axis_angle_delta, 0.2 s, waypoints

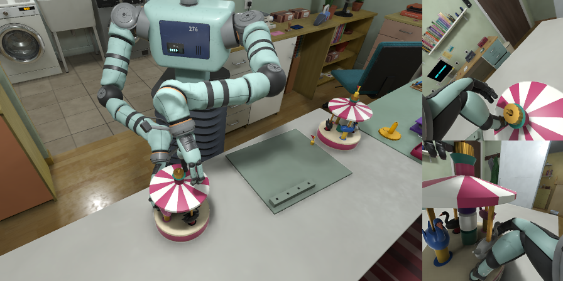R 547 64 55, 33 59 -74, 91 -40 9, 81, tips 15 -7 102, 18 89 104, 4 90 105. L 581 141 215, 0 0 -100, -70 -71 0, 36, tips 11 -13 105, 20 -62 105, 6 -62 105. Base. Camera 1002 263 711, -75 -12 -65, -18 98 2

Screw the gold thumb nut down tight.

right position: 0.1 -0.1 -0.6; rotation: 0.13 0.99 0.00 1.0; gripper: 8.0; thumb: -0.4 0.1 0.1; index: 0.0 0.0 0.0; middle: -0.4 -0.6 0.1
left position: -1.2 -1.7 0.0; rotation: 0.29 0.24 0.93 0.3; gripper: 3.3; thumb: 0.1 -0.4 0.0; index: 0.0 0.0 0.0; middle: 0.0 0.0 0.0
base: 0.0 0.0 -0.1
